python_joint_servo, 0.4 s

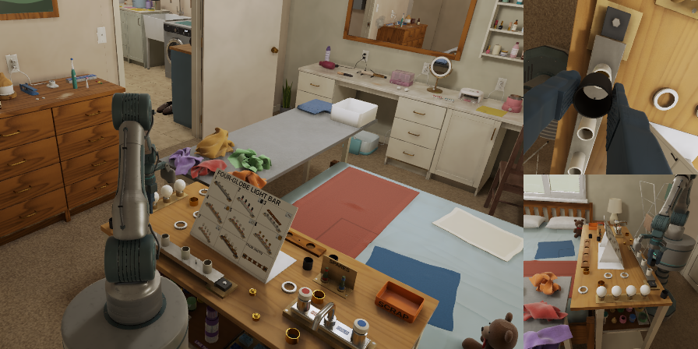R joints -48 32 108 0 40 138, 382 389 931, 0 0 -100, 100 0 0, 36. Torso joints 187. Base. Camera -488 -788 1863, 72 52 -46, 62 -78 7
arm.servo_j([-0.837, 0.556, 1.877, -0.001, 0.704, 2.409])
arm.gripper.move(0.036)
torso.move(0.187)
base.move(0.000, 0.000, 0.000)

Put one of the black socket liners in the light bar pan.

arm.servo_j([-0.832, 0.598, 1.882, -0.001, 0.656, 2.404])
arm.gripper.move(0.030)
